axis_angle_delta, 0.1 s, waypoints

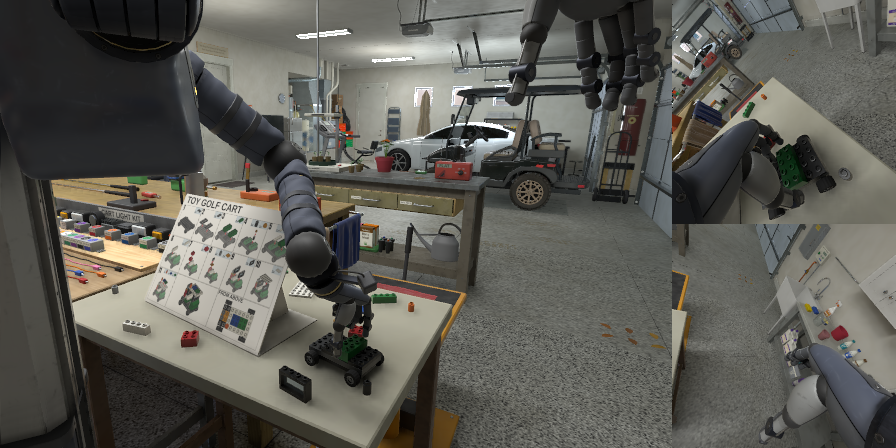R 443 -315 486, 0 0 -100, 100 0 0, 96, tips 15 -12 123, 21 106 124, 4 106 125, -13 107 122, -28 104 102. L 381 -2 60, 0 0 -100, -89 -47 0, 50, tips 15 -2 124, 15 -92 125, 6 -44 75, -10 -40 66, -21 -39 59. Base. Camera 83 -595 458, 39 89 -25, 92 -40 1

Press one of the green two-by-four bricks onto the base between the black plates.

right position: 0.0 -0.1 0.1
left position: 1.6 0.8 1.2; rotation: 0.15 -0.97 -0.17 0.6; thumb: 0.0 0.0 0.0; index: 0.0 -0.1 0.0; middle: 0.0 0.0 0.0; ring: 0.0 0.0 -0.2; little: -0.1 0.0 0.0
base: 0.0 0.0 0.0
